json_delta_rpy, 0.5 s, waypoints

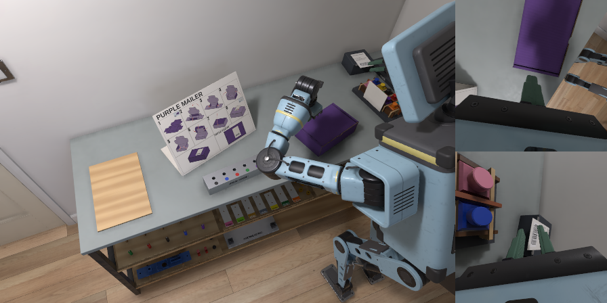R 712 -382 96, 74 43 -53, 46 26 85, 27. L 501 157 179, 5 -24 -97, -98 -20 0, 0. Base. Camera -191 812 1184, 55 -22 -81, -42 -91 -4

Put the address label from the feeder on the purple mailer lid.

{"right": {"position": {"x": 29.1, "y": -9.8, "z": -12.6}, "rotation": {"roll": -0.1, "pitch": -0.2, "yaw": 0.0}}, "base": {"forward": 0.1, "left": 0.0, "turn_left": 0.0}}
